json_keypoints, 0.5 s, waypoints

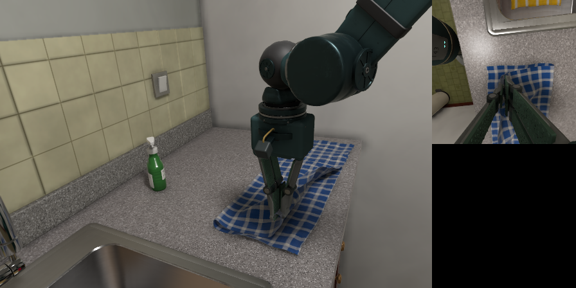R 480 11 80, 2 -1 -100, 94 34 1, 2. Camera 89 419 454, 78 -50 -36, -56 -82 -8
{"arm": {"points": [478.0, 12.3, 200.2, 469.8, 7.1, 80.1, 490.9, 14.8, 80.4]}}

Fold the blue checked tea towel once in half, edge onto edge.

{"arm": {"points": [459.4, 21.7, 155.2, 435.9, 12.2, 35.3, 482.0, 30.7, 35.1]}}
